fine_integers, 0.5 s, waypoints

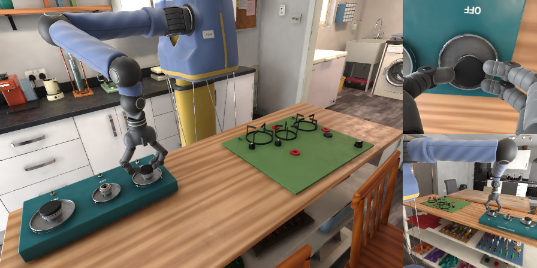R 589 -669 97, -1 -2 -100, 0 100 -2, 39, tips 0 -33 159, 15 28 161, -15 28 161. Base. Camera 1282 -838 584, -76 46 -47, 55 83 -7
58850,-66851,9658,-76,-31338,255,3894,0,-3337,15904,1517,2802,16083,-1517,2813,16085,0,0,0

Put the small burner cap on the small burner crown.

59158,-65537,11506,-74,-31349,183,4876,0,-3665,15895,1517,3391,16018,-1517,3401,16016,2,-2,-2
